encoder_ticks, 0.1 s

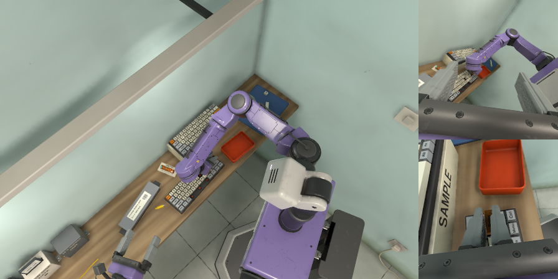R joints 89 29 61 100 30 138 126, 406 -243 62, -21 -70 -68, -96 28 1, 14. L joints 142 88 41 116 152 70 -77, 432 206 385, 7 -99 -14, -90 -13 41, 94. Torso joints 824. Base. Camera 157 264 1376, 20 -40 -89, -91 -41 -3
3060,2381,2738,3186,2390,3619,3485,14,3665,3054,2520,3363,3782,2849,1169,94,824,0,0,2048

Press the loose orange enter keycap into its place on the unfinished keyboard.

3058,2380,2739,3184,2390,3616,3486,12,3664,3053,2520,3363,3782,2848,1169,94,824,0,0,2048
